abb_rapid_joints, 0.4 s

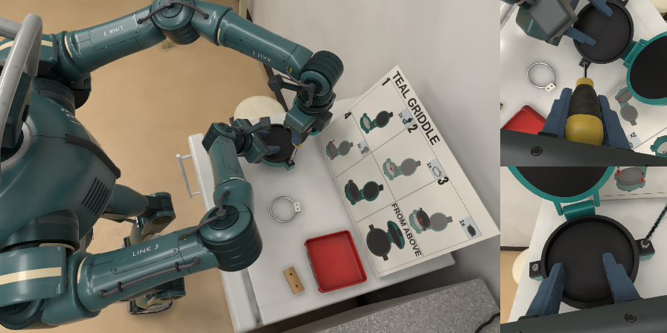R joints 102 1 -120 95 -135 56 -78, 524 91 909, 69 22 -69, 31 -95 0, 46. L joints 109 2 -106 50 -66 90 -11, 569 20 1048, 0 -1 -100, 83 56 0, 29. Torso joints 374. Base. Camera 328 -354 1743, 14 41 -90, 97 -23 4
T_ROB_R: MoveAbsJ [101.5,0.6,-120.3,95.1,-135.0,56.1,-78.1], vmax, fine, tool0;
T_ROB_R: g_MoveTo 45.7;
T_ROB_L: MoveAbsJ [108.6,2.1,-106.2,49.7,-65.6,90.4,-10.6], vmax, fine, tool0;
T_ROB_L: g_MoveTo 28.9;
Set_torso [373.9];
Set_base [0.0,0.0,0.0];

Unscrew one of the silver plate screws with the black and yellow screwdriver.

T_ROB_R: MoveAbsJ [100.6,0.3,-120.8,94.1,-134.1,55.3,-78.8], vmax, fine, tool0;
T_ROB_L: MoveAbsJ [110.6,1.7,-112.5,49.0,-60.4,87.7,43.1], vmax, fine, tool0;
T_ROB_L: g_MoveTo 0.4;
Set_base [-0.1,-0.2,0.0];
